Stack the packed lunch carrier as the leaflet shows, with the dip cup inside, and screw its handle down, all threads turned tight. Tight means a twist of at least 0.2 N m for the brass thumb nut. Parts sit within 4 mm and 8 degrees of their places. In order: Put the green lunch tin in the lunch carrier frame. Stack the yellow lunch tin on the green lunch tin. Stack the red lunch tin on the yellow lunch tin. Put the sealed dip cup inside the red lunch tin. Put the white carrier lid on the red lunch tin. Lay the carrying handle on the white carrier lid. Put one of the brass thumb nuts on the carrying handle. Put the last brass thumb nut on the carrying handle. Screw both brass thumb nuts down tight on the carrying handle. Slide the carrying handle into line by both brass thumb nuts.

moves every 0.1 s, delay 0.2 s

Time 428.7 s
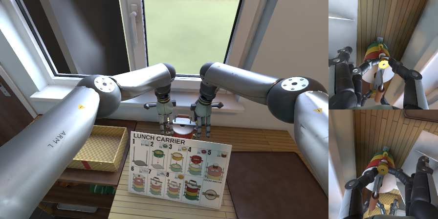C542 R540647393493599509520510403018t500480644i523586642m500516645r477578645e569554317 L502648397509599510497490599017t500520644i523423645m500486645r477420644e462556323 E504541

R501499498500499500500t500507497i500501500m500489496 Lt500492497m500510496r500500499
Rt500499500m500500501 L502498497500499500500t500501500m500500501r500498499
Ri500499500m500501500 Lm500499500
Rt500499500
Rm500500499 L500499497501500499500t500500499m500500499
R501499498500502500500t500498500i500505497m500503500r500503499 L500499497500498499500t500502499m500499499
R500498498500509501500t500497500m500503500 L499498497499487499500t500502499m500498499
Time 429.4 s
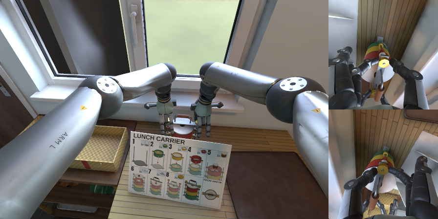C542 R540647393493599509521510403023t500478645i523583644m500519646r477578645e568554317 L502648397509599510497490599022t500523645i523423645m500483646r477419644e462557323 E504541

R500497497500515501500m500503500 L500497497498477498500t500502500
R500497497499512501500t500499500i500508495r500506497 L499497497499483498500
Ri500509493r500513493 Lt500499500
R499499497i500512491m500501501r500514492 L497499497500499500500t500499500i500493497m500498501r500494497
Rt500499500r500513491 L497499497t500500501i500487493m500497501r500487493
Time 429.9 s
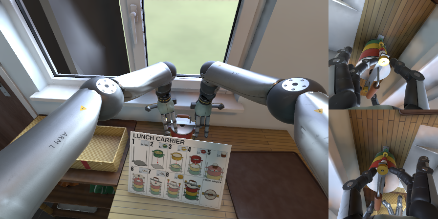C542 R540646393493599509505509401029t500475645i523587642m500522646r477581643e568555317 L502647397509599511475492596027t500525644i523423645m500481645r477419644e462558323 E504541

Rr500511492 Li500486492m500497501r500487492
R500499498 Li500488492m500498501r500489492
Rr500505496 Li500488492m500498501r500493494
Ri500504497r500502498 Li500490493r500491492
Rm500501500
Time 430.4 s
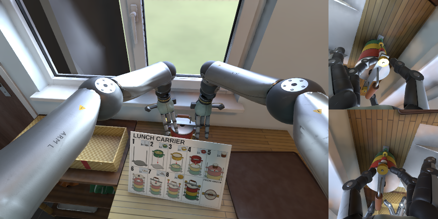C542 R541646393493599509505509401031t500475645i523595636m500523647r477599632e568555317 L502647397509599511474492596029t500525645i523410639m500478646r477407637e462558323 E504541

Ri500504497r500501499 Li500497497
Ri500504496 L499499497i500498498r500493494
Ri500504496 Lr500493494
L499499497r500496496
Ri500502498 Lr500498498
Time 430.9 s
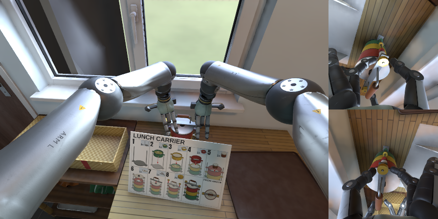C542 R541646393493599509505509401032t500474645i523599633m500524647r477603629e568555317 L502647397509599511474492596031t500525645i523399630m500477646r477402633e462558323 E504541

hold
Lr500499499
R500500497i500506495 L499500496
R501501497 L501502496
R502501497i500506494 L501502496
Ri500503498
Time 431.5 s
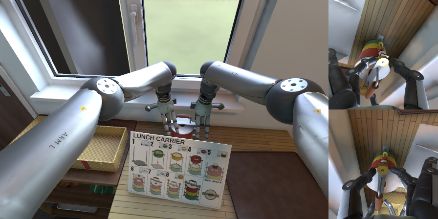C542 R541646393493599509505509401032t500474645i523597634m500524647r477603629e568555317 L502647397509599511474492596031t500525645i523398630m500477646r477398629e463558323 E504541

hold
hold
R499499497501499500500t500501500m500498500 L498499497500499500500t500498500m500501500
R500499497501498500500t500505500m500495500 L499499497500498500500t500495500m500504500
Rm500495500 Lt500495500
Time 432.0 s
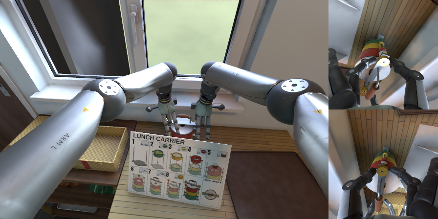C542 R541647393493599509505509401032t500474645i523602630m500524647r477603629e568555317 L503648397509599511474492596031t500525645i523398630m500477646r477398629e464558323 E504541

R500499498t500502500m500495500 Lt500495500m500504500
Rt500499500m500495500 Lt500500499m500504500
Rm500495500 L498499496500501499500t500499499m500501500
R500499497500501500500t500506498m500492497r500499501 Lt500488496i500502502m500516494r500502502
R500499498t500518494i500496504m500478490r500495504 L498499496t500477491i500505504m500530485r500506505
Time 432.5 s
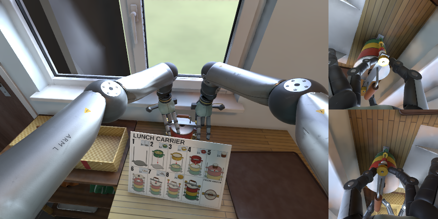C542 R541647393493599509507510401025t500476645i523602629m500519647r477603629e569555317 L503648397509599511472492596024t500522645i523398630m500480647r477398629e465559322 E504541

Rt500528488i500494505m500465479r500494505 Lt500470485i500506505m500540476
Rt500530486i500494505m500461476r500494505 Li500506505m500538477r500506505
Ri500494505m500461476r500494505 Li500506505m500538477r500506505
Ri500494505r500494505 Li500507505r500507505
R500498497500502500500i500493505r500493505 L498499496500502501500i500507504r500507505
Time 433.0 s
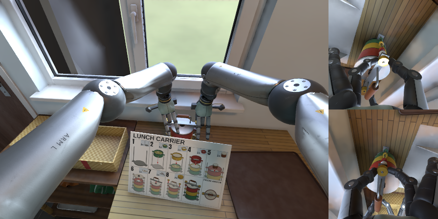C542 R541647393493599509506510401020t500479644i523597634m500516646r477598633e569555317 L503648397510599510473493596019t500520644i523403634m500483646r477403634e464559322 E504541

R500498497499512501500i500494504r500493504 L498499496501512502500t500472486i500507504r500507504
R500498497499521501500 L498498495503521502500i500507504r500507504
R500498497500516501500i500495503r500495503 L498498495502516501500i500507504m500539477r500506503
R499498498i500495503r500493504 Li500507504r500506503
Li500506503r500506503
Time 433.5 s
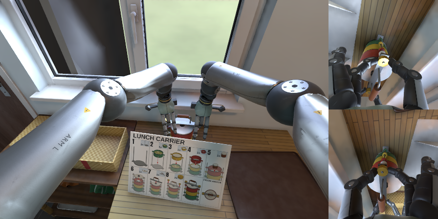C542 R541647393494599509489508401019t500479644i523589640m500516646r477588640e568556317 L503648397509599510489491599019t500520644i523413641m500483646r477413641e463558323 E504541

Ri500496502
R499498498500501500500 Li500503501m500538478r500504502
Ri500497501r500498501
hold
Ri500497501 Lt500478491m500530485
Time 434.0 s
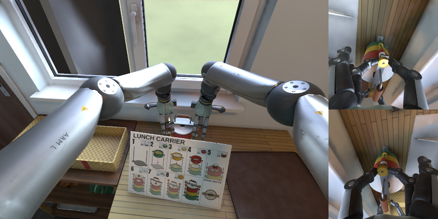C542 R541647393493599509485508401020t500479644i523584643m500516646r477581644e568556317 L502648397510599510494491599019t500520644i523421645m500483645r477420644e463557323 E504541

Ri500496502r500499500 L501499496501499500500t500492497m500511496r500499500
Lt500501500m500500501
Lm500499500
Ri500499500r500499500 L501499496500498500500
L500499497499488498500t500500499m500500499
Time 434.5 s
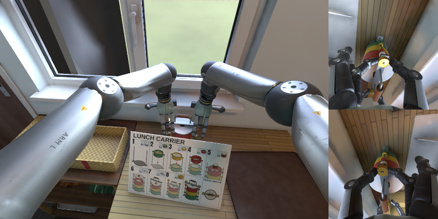C542 R541647393494599509485508401020t500479644i523578645m500516646r477579645e568556317 L502648397509599510493490599023t500522645i523423645m500482646r477421645e463557323 E504541

L500499497498479497500t500502500m500498500
L499499496498484498500m500498500
Lm500498500
L498499496500499500500t500501500m500499500
hold
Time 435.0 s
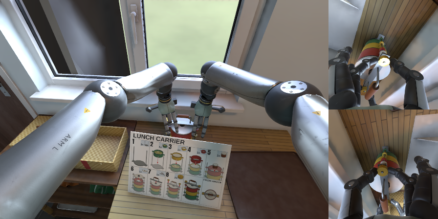C542 R541647393494599509485508401020t500479644i523577645m500516646r477578645e568556317 L503648397510599510473493596027t500524645i523423645m500480646r477421645e464559322 E504541

hold
Li500492496m500499500r500494496
Li500484491m500498500r500485491
L497499496i500483490m500498501r500483489
Li500484489r500487491
Lr500490492
Li500493494m500499500r500493494
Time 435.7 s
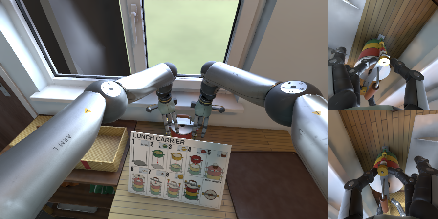C542 R541647393494599509485508401020t500479644i523577645m500516646r477578645e568556317 L503648397509599510472493596030t500525645i523410638m500477646r477409638e464559322 E504541

Li500496497r500495496
Lt500499500i500497498m500502500
L498498497501499500500t500495500m500505500
hold
L498499497500499500500t500495500m500505500
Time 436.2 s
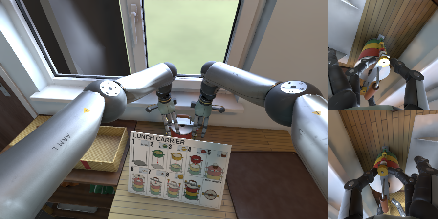C542 R541647393494599509485508401020t500479644i523577645m500516646r477578645e568556317 L503648397509599510472493596031t500525645i523398629m500476647r477398629e464559322 E504541

Lt500501500m500505500
Lt500495498m500509497
L498499496500501500500t500483494i500503503m500525489r500505504
Lt500473487i500506505m500537478r500506505
Lt500471486i500508506m500539476r500506505
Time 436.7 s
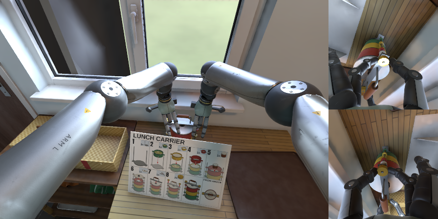C542 R541647393494599509485508401020t500479644i523577645m500516646r477578645e568556317 L503648397509599511471493595024t500522645i523397629m500481647r477398629e465559322 E504541

Lt500471486i500506505m500540476r500506505
Li500506505r500506505
Lt500472486i500507505r500507505
Li500506504r500507504
hold
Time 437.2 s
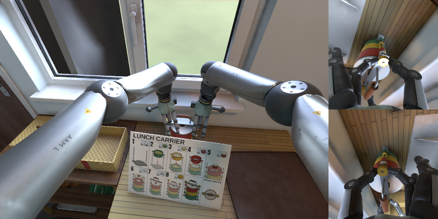C542 R541647393494599509485508401020t500479644i523577645m500516646r477578645e568556317 L503648397509599510472493596019t500520644i523405636m500483646r477406636e465559322 E504541

L498498495i500504502r500506503
Li500504502r500507504
Li500505503r500507504
Li500505503r500506503
hold
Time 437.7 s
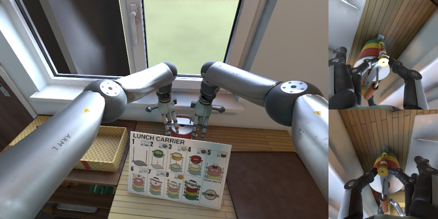C542 R541647393494599509485507401020t500479644i523577645m500516646r477578645e568556317 L503648397509599510472493596019t500520644i523413641m500483646r477415641e464559322 E504541

L498498496501502500500
L498498496501507501500
L498498496501508501500
L499498496501505500500
hold
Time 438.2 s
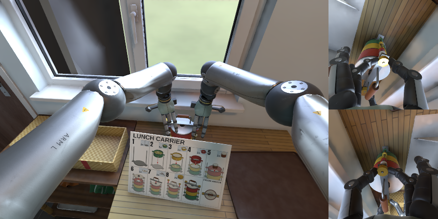C542 R541647393494599509485508401020t500479644i523577645m500516646r477578645e568556317 L503648397509599510476492597019t500520644i523419644m500483646r477421645e464559322 E504541

hold
L498498495501503501500
L498498495501506501500
hold
hold
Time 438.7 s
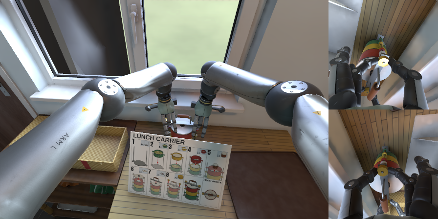C542 R541647393494599509485508401020t500479644i523577645m500516646r477578645e568556317 L503648397509599511481491598019t500520644i523419644m500483646r477421645e463558323 E504541

hold
R500498497501500500500t500515495m500478491 Lt500485494m500522491
Rt500499500m500499500 L499498496500500500500t500499500m500501500
Rm500501500 Lt500501500m500499500
hold
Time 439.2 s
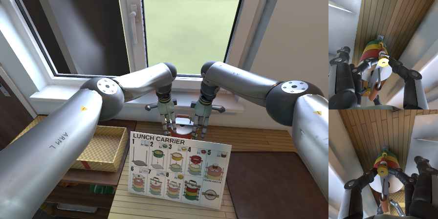C542 R541647393494599509486508401020t500479644i523577645m500517646r477578645e569556317 L503648397510599510484491598020t500520644i523419644m500483646r477421645e463558323 E504541

Rt500500499m500500499 Lt500500499
R500498498500501500500 L498497496501501500500m500499500
R500486498t500496500i500502499m500504500r500502499 L498487496t500504500i500499499m500495500r500498499
R500472497500501500500t500490500i500512494m500510500r500512494 L498476496500501500500t500509500i500489493m500490500r500488493
R503462492t500487501i500517491m500515500r500517491 L496468494t500512500i500487492m500488500r500484491
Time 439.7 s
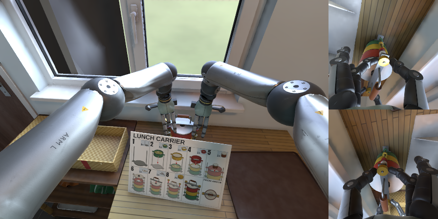C542 R541647393494599509485508401025t500476645i523577645m500519646r477578645e569556317 L503648397510599510484491598025t500523645i523419644m500481646r477421645e463557323 E504541

R507460485t500487500i500514492m500514500e518472494 L493466491t500513500i500487491m500487500r500484490
R516461476t500488500i500513491m500512500r500512491e533467488 L484466485t500512500i500488491m500488500r500487491
R522464467t500493500i500510492m500507500e540467483 L477467477t500507500i500491493r500491493
R524464463r500507494e541468478 L472467474
R525465463t500499500e536469475 L471468473i500497497e457475495
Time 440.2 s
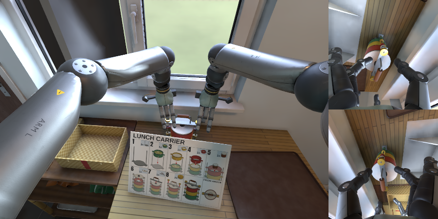C542 R545628388494599510484509402055t500463645i523595636m500535647r477595635e580542314 L500632394509599511486490599053t500537645i523404635m500466646r477403634e452546324 E504541

R525466463i500503497e532471474 L470469473r500499499e461473491
R523468466e526472474 L471470474r500499499e466471487
R519474472e519479478 L472471475e469472485
R513481480e512488485 L474473476
R507490489 L479478481r500498498
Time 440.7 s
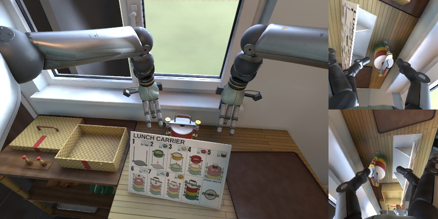C542 R559610369494599510484509402062t500460645i523600631m500539647r477602629e602525299 L485615381510599511486490598061t500540645i523398629m500461646r477399630e426530320 E504541

L484485487e488488491
L492493494
hold
hold
hold
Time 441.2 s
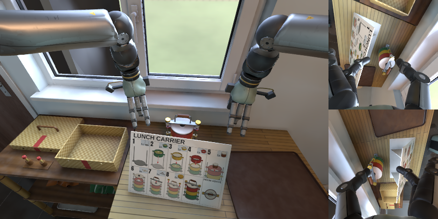C542 R563605364494599509484508402062t500460645i523600631m500539647r477602629e606521295 L475605373510599511486490598061t500540645i523398629m500461646r477399631e415521314 E504541

L500498498
hold
L500499499
R499498500 L501500501
hold
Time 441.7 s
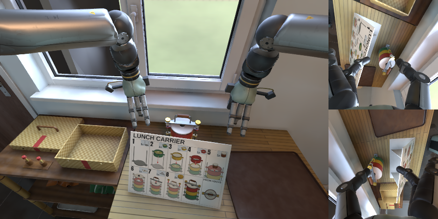C542 R563605364494599509484508402062t500460645i523600631m500539647r477602629e606521294 L475604373510599511486491599061t500540645i523398629m500461646r477399631e415521314 E504541

R499499499
hold
hold
hold
hold
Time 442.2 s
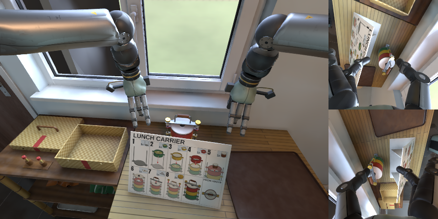C542 R562605364494599509484508402062t500460645i523600631m500539647r477602629e605521294 L475605373510599511486491599061t500540645i523398629m500461646r477399631e415521314 E504541

hold
hold
hold
hold
hold
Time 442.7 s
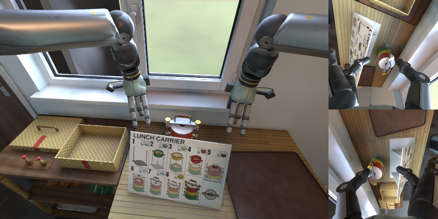C542 R562605364494599509484508402062t500460645i523600631m500539647r477602629e605521294 L475605373510599511486491599061t500540645i523398629m500461646r477399631e415521314 E504541

done
